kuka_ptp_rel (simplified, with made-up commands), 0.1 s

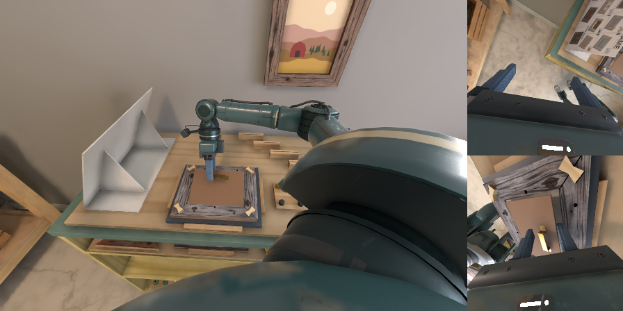R joints 61 58 -67 91 96 -94 -12, 428 -291 77, -26 27 -93, 62 -69 -37, 46. L joints 112 35 -79 59 96 -99 -6, 596 253 415, 29 -19 -94, -56 -83 -1, 110. Torso joints 447. Base. Head -45 42. Camera 88 -59 521, 52 -53 -67, -71 -71 0

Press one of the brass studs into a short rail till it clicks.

R: PTP_REL {A1 -0.03, A2 -0.18, A3 -0.04, A4 -0.73, A5 -0.13, A6 0.01, A7 -0.58}
